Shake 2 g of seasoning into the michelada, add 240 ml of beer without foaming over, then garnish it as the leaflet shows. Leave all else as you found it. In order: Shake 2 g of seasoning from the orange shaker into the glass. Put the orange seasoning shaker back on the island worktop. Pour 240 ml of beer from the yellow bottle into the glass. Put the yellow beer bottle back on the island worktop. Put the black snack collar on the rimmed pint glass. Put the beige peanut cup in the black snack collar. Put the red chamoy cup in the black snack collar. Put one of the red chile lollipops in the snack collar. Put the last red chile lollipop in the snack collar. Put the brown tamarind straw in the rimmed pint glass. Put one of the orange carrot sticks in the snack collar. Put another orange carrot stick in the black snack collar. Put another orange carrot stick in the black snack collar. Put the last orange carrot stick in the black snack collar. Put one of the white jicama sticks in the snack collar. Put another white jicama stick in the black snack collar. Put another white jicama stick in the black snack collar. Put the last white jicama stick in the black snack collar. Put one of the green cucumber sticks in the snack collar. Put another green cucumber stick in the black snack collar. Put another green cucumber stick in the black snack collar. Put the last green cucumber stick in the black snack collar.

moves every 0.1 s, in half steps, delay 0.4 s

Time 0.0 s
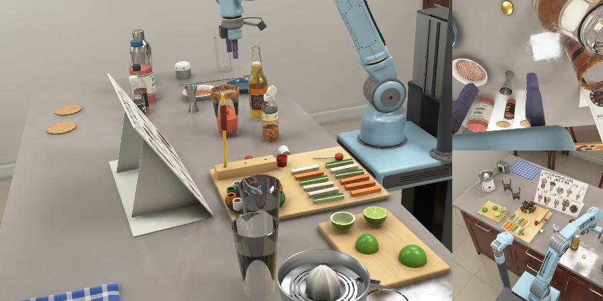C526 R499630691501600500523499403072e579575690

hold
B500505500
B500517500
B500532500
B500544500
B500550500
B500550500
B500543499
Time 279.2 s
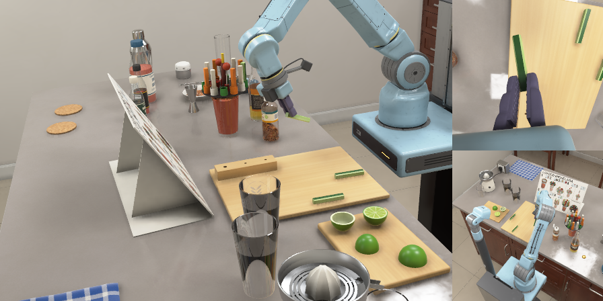C526 R533640600536593500554480418011e567557650

R479454594481484521500
R471458596480484522500
R464462595480484522500
R456468594481484523500
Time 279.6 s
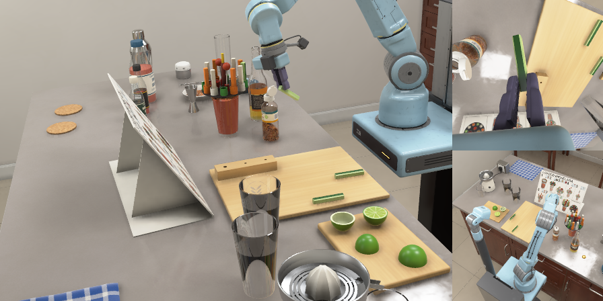C526 R531629620521597488567477429011e583546663

R450472591482486523500
R444474592481486521500
R441476591481486521500e487512554
R441478587481486521500e481516559
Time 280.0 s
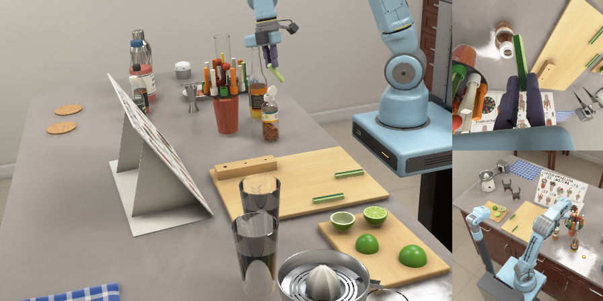C526 R523621640507597475578479441011e593543671

R442480579484486522500
R440486567483488520500
R440490553481488521500
R436502528478486523500
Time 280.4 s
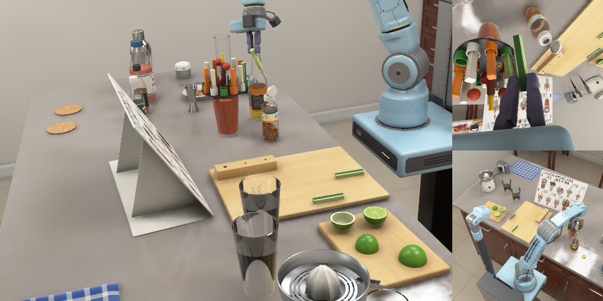C526 R511615659495592462587485452011e591545682

R437514505474484524500
R454526485476486519500
R478530480482490514500
R495520482490496507500
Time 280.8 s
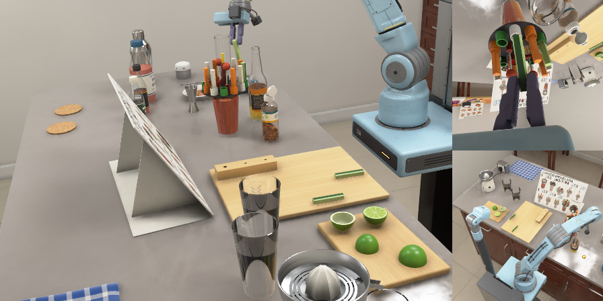C526 R496614671485583446594495465011e584551694

hold
hold
hold
R500508500499500498500
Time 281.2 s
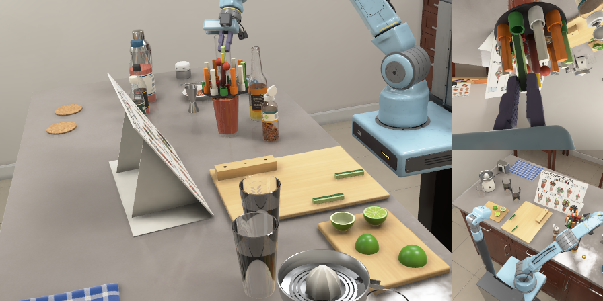C526 R492618668481575437596500471011e579557701

R499516498498500496500
R497520499
R500522500
R501524502
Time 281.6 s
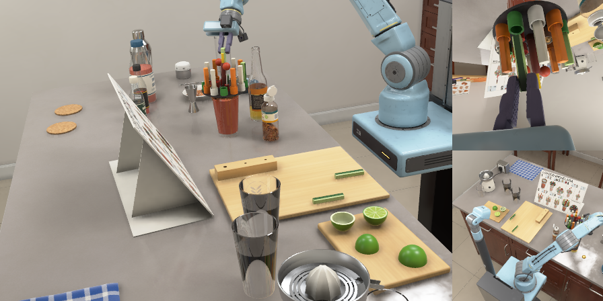C526 R492619667482575436596499471011e578557701

R500522500
R500514500
hold
hold
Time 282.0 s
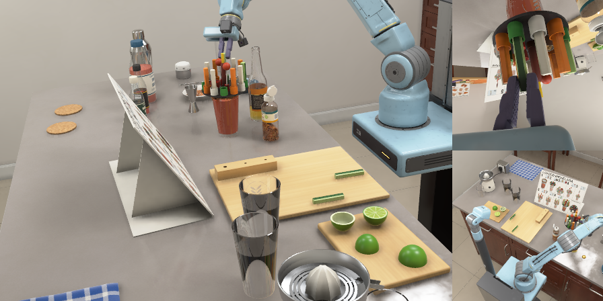C526 R492624668482575436596498471011e577559703

hold
R500500500500500500510
R500500500500500500506
hold
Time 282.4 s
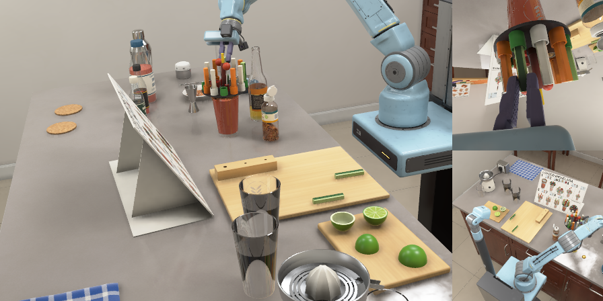C526 R492626667482575436596498471011e576559703

hold
R502500499
R504500498
hold
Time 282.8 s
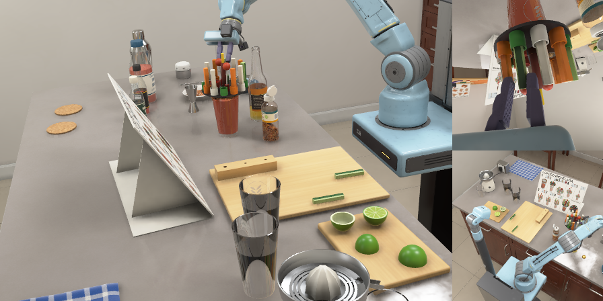C526 R492626667482575436596498471017e576559703

hold
hold
R500484500
R502468499
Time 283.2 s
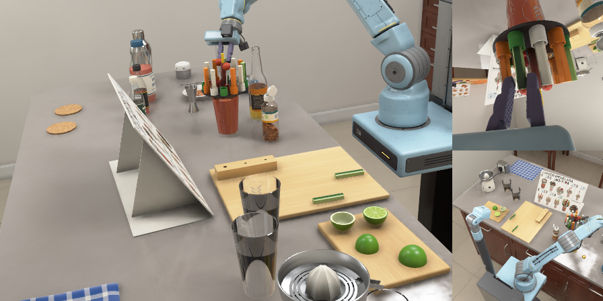C526 R492626667482575436596498471017e577559703

R510460493504502495500
R520464483507506492500
R537470458513512486500
R553480432518516482500
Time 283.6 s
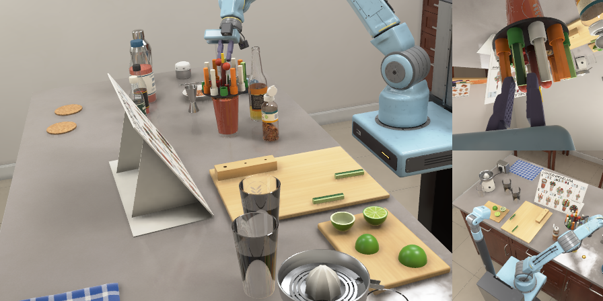C526 R492622667482575436596498471017e578558702

R549492412518518482500
R537500402517518485500
R528504398517516485500
R526508394518516486500
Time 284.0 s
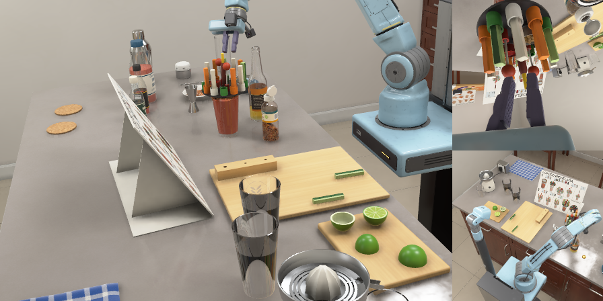C526 R500616659485582444592492463017e584550691

R527516399518518486500
R531524399515518486500
R534530399514518484500
R536534403516518483500
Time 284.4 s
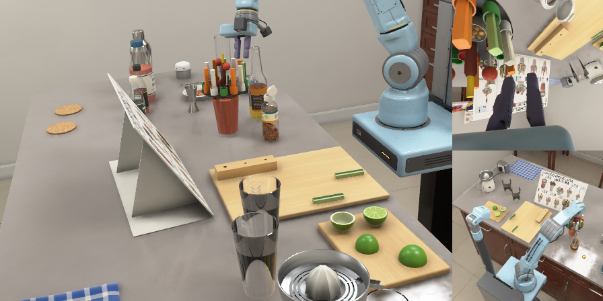C526 R507617634488590459584487448017e587545676

R536538403516518483500
R536540405514518484500
R536540405514518484500
R536540405516518483500
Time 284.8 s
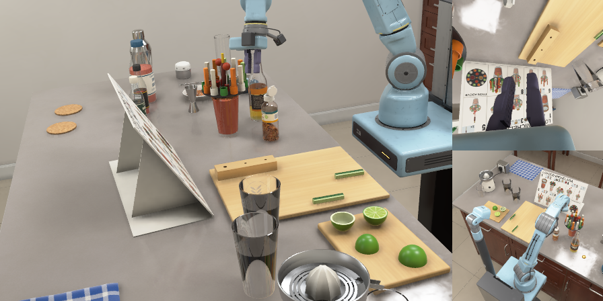C526 R514624613495596471575484435017e585546664

R536540405516518483500
R536540403514516484500e460534435
R536540405514516484500
R535540406514518484500
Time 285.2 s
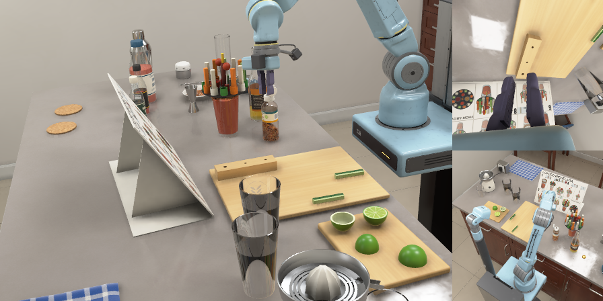C526 R521631596503598481565484425017e578550652

R536540405514518484500
R536538405515516481500
R535538406515516481500
R534540404516516483500
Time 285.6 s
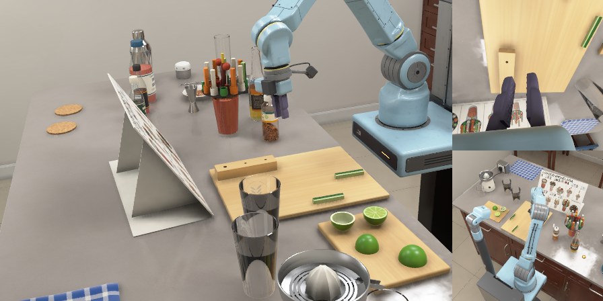C526 R528640575513599491552485416017e570558636

R535542406516518483500
R534546408516518483500
R532554414515518481500
R529558425517518480500
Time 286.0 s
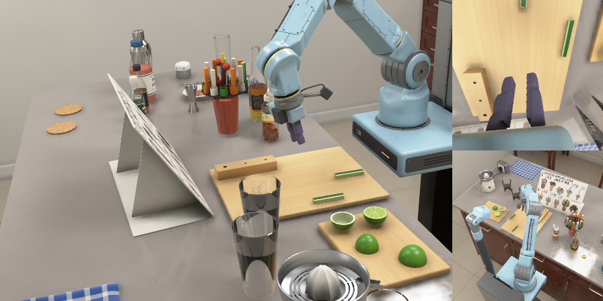C526 R537649552527596501538490408017e565571617

R517556451514516484500
R507548478508510489500
R501526497
R500508500502502499500
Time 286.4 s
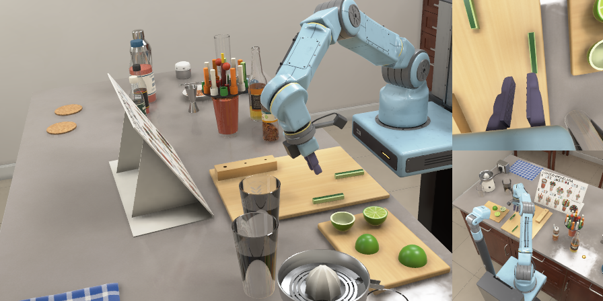C526 R543661534541591508524498403017e562591598

hold
hold
R495516507
R491532514499502498500
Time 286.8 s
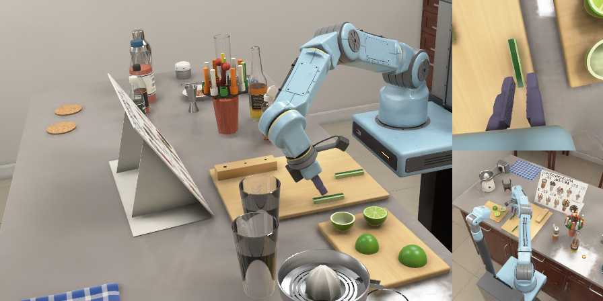C526 R543665533544589509521500402017e561598594

R490538512
R494534505500500500492
R498522501
R499508503
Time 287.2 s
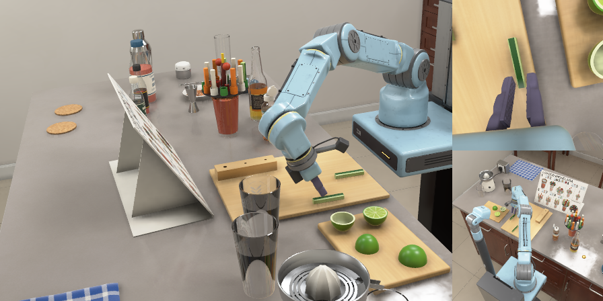C526 R542670534545589509519500402017e560599595

R500502504498500501495
R499500503
hold
R500502500500500500504
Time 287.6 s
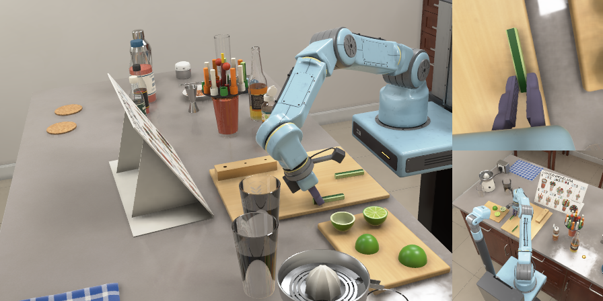C526 R542673535545589509520500402012e559601595

hold
hold
hold
hold
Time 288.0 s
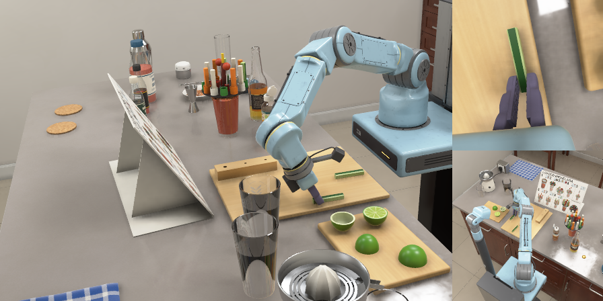C526 R541673535545589508520499402011e559601596

R498478501501502502500
R494452510504504507500
R480436535513514520500
R464436561519524533500e525418536
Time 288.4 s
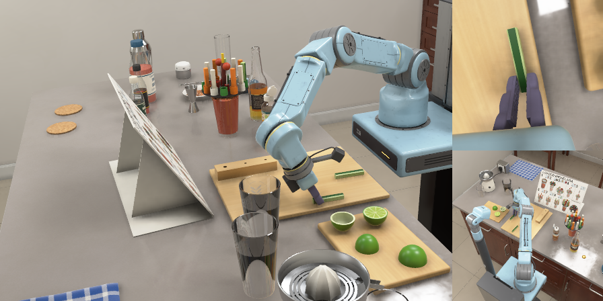C526 R541673535545589508520499402011e559601596

R454442580519528537500
R447450590519528537500
R447454593521526536500
R447456593521526536500
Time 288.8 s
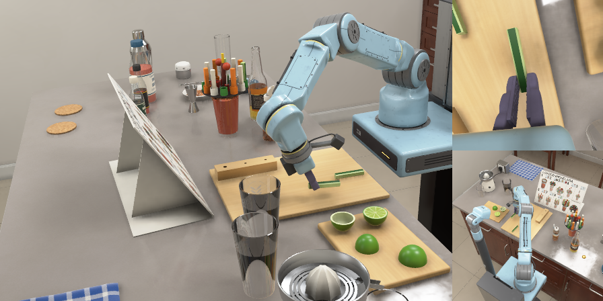C526 R537662542533594512509510401011e563588600

R446456595521526536500
R446456595521526536500
R446456595521526536500
R447454597521528536500
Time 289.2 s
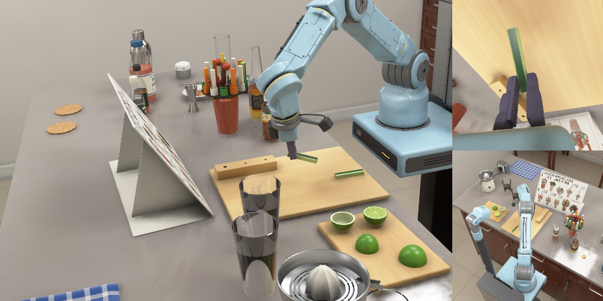C526 R525651565507597523481524405011e570573609

R447452595521528536500
R446452595522526538500
R447452595521526536500
R447450595519528537500
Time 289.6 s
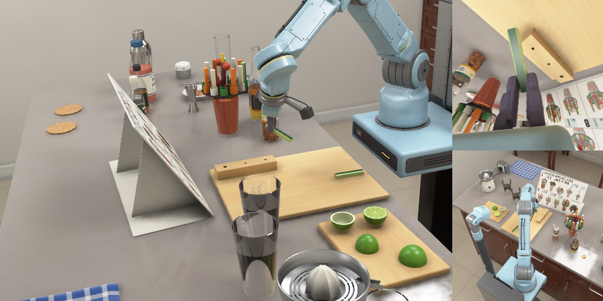C526 R515642584490593536459529414011e576564614

R446450595519526537500
R447448593521526536500e498494510
R447448595522528538500
R447452595522528538500
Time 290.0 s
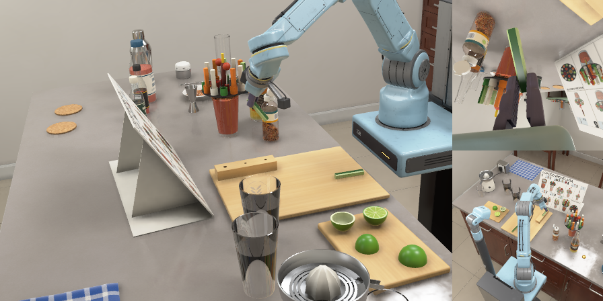C526 R504632604475581553435526429011e580560617

R454458594522528538500
R461470585521526536500
R475492565518522531500
R491512539513516520500
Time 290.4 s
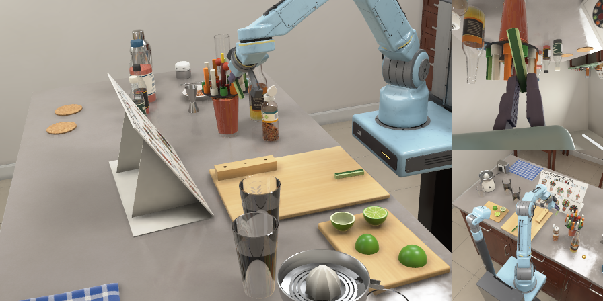C526 R493621625468563570416515448011e579560619

R498512514507508510500
R500504504
R500500500
hold
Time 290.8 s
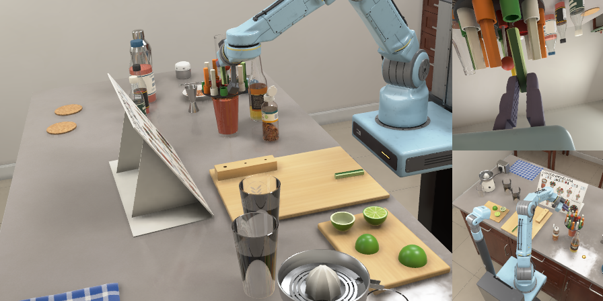C526 R487619639468547583407501464011e576563616

hold
hold
R500508500499500498500
R500518500
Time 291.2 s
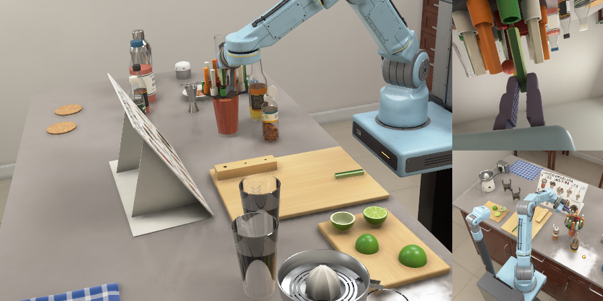C526 R487619640469545584407501465011e575564616

R500522500
R500520500
R500522500
R500522500
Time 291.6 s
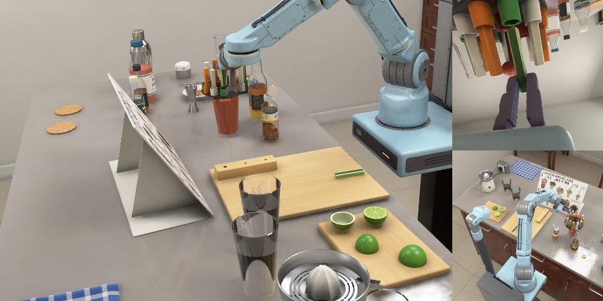C526 R487622640469546583407501465011e575564615

R502514499
R502504499497500499500
R500500500
hold
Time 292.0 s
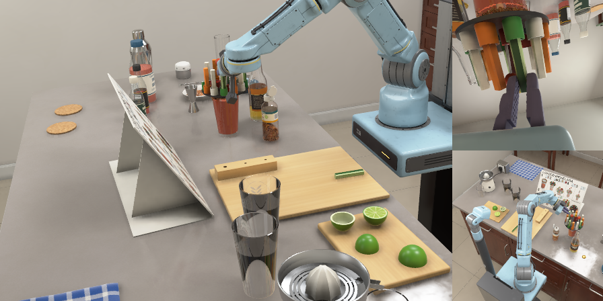C526 R487626640469546583407501465011e574566614

hold
hold
R500500500500500500510
R500500500500500500506
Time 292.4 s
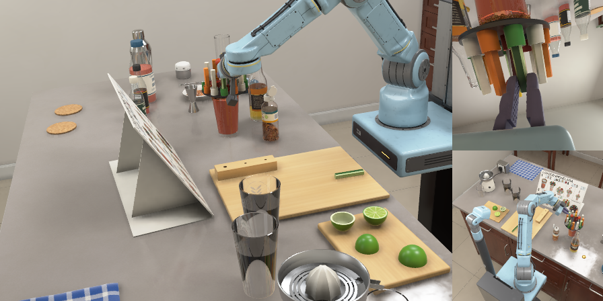C526 R487626640469547583407501465011e574566615

hold
hold
hold
R497500499
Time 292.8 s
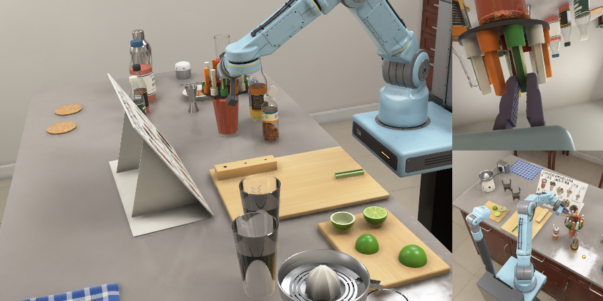C526 R487626640469547583407501465017e574566615

R496500497
hold
hold
R500476500
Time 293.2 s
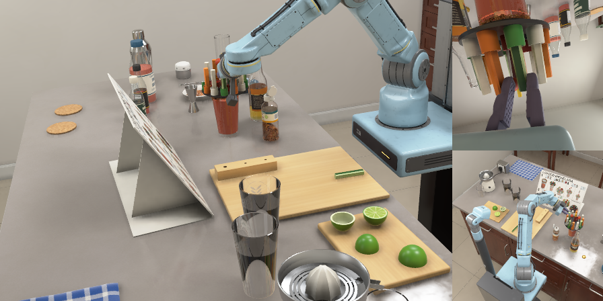C526 R487626640469547583407501464017e573566615

R504458494498498496500
R523470470490490480500
R541500445481482463500
R557526432477478456500
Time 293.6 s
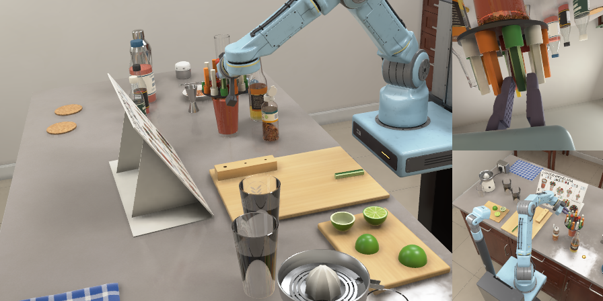C526 R487624639469547583407501464017e574565615

R567542429474476455500
R571548428474478455500
R570546426473478453500
R566542428473476453500
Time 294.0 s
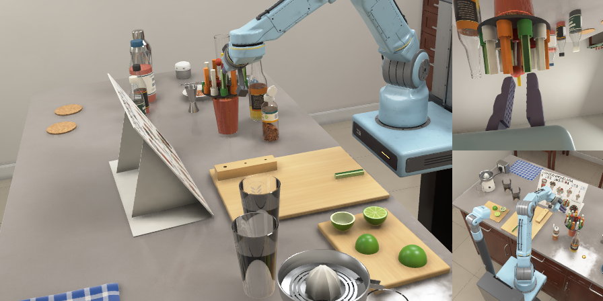C526 R497624628474565571415519451017e579560619

R567540429474476455500
R567542429473478453500
R566542428473478453500
R566542428473476453500
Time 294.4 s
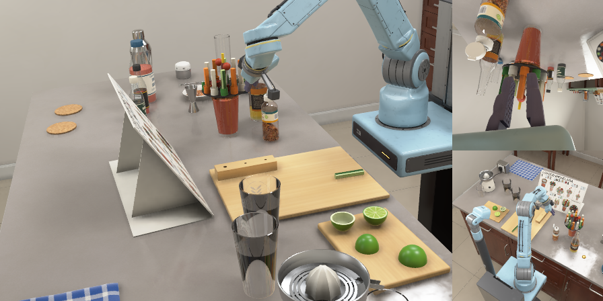C526 R511633612488584553435533432017e581557622

R569542429473476453500
R569542429473478453500
R569542429475478452500
R569542429475478452500
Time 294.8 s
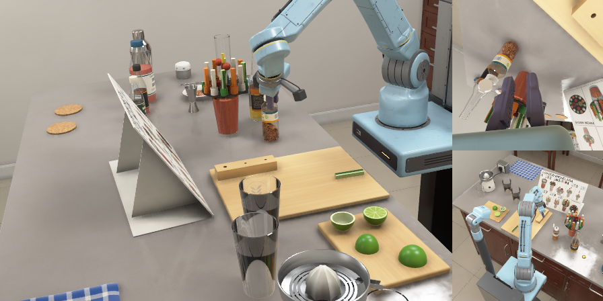C526 R524641598508593537457537418017e578558622

R569544429473478453500
R571544428473476453500
R572542425474476455500
R572544425474478455500
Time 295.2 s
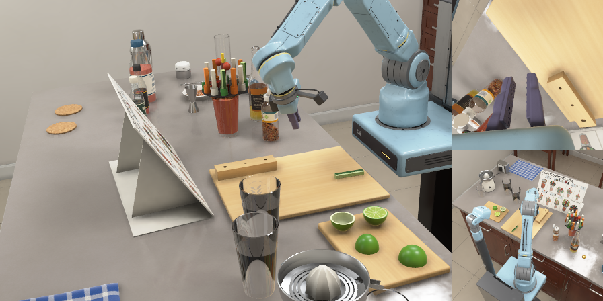C526 R540650580539590522487529405017e572564620

R566544432475480456500
R547542456482484464500
R523538479488490477500
R509524495494496488500
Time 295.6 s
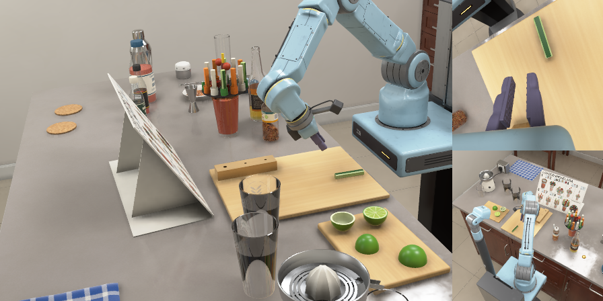C526 R555659565563576515511510401017e563575614

hold
hold
hold
R499514507
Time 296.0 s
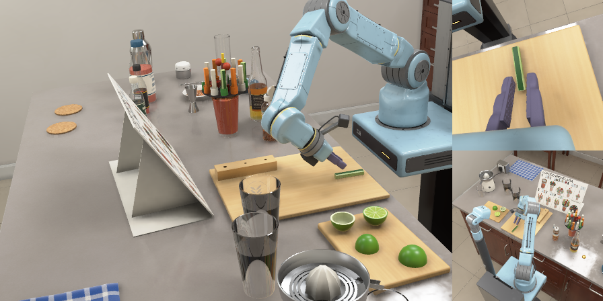C526 R560665560573567513518500402017e557585610

R497528515501498502500
R496536513
R496534506500500500492
R497520504
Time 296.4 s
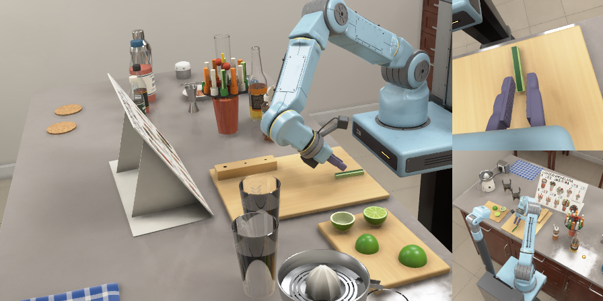C526 R560666561573567513518500402017e556585610

R497506504
R499502503500500500495
hold
hold
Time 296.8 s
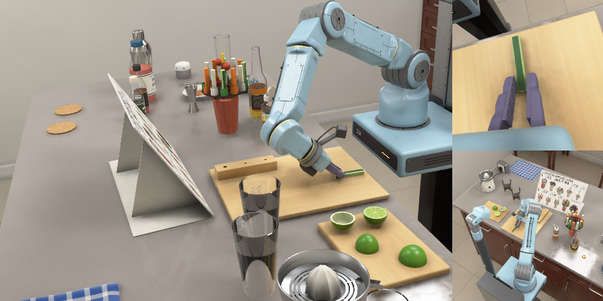C526 R559672563573567514519500402012e555588610

R497478504502502504504e504484512
R493452508504504507500
R474430524508512516500
R454424542517522525500
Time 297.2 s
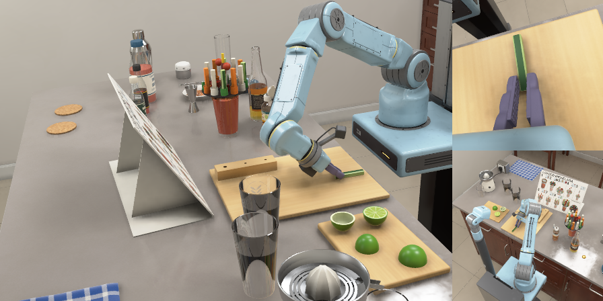C526 R559672563573567514519500402011e555588610

R440428558520526530500
R434436563520524530500
R430440565520524530500
R429442568520524530500
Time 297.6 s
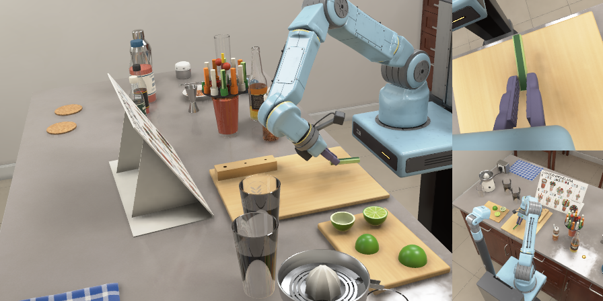C526 R554659568566574512509509401011e560577616

R428442571520524530500
R427442569521524527500
R427442569521524527500
R427442569520524530500
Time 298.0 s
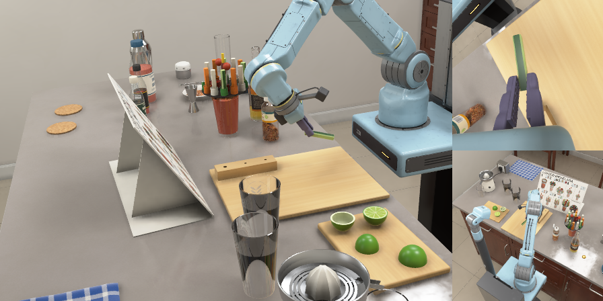C526 R539646582550586513487523404011e567565624

R427444569520524530500
R428442571520524530500
R428442571520524530500
R430440570520524530500
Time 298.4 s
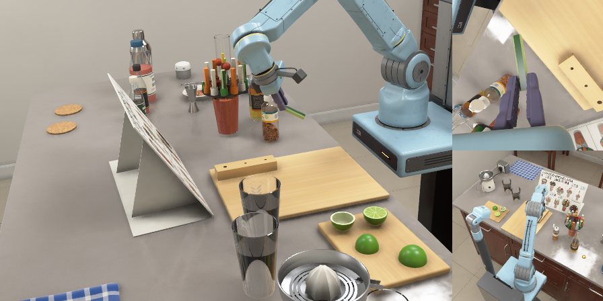C526 R524634598534592519464531412011e571560629

R428442571519522528500
R428442571521522527500
R429444572522524529500
R429444572520524530500
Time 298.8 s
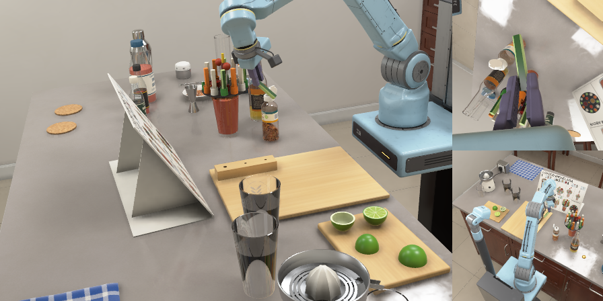C526 R509621613517594528441533426011e572558632

R431448576520524530500
R432458582521524532500
R438480590524524533500
R447508593524526533500
